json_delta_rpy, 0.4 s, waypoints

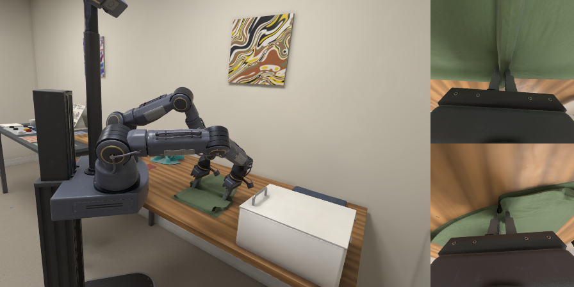R 561 -7 19, -20 28 -94, -81 -59 0, 12. L 443 157 19, -20 28 -94, -81 -59 -1, 10. Base. Camera 117 -1020 550, 33 92 -23, 94 -32 8

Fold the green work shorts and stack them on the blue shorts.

{"right": {"position": {"x": 0.5, "y": 0.2, "z": 9.9}, "rotation": {"roll": -0.1, "pitch": 0.0, "yaw": -0.4}, "grip": 0.08}, "left": {"position": {"x": -0.5, "y": 0.6, "z": 10.2}, "rotation": {"roll": 0.0, "pitch": 0.2, "yaw": -0.7}, "grip": 0.07}, "base": {"forward": -1.0, "left": 0.4, "turn_left": 0.0}}
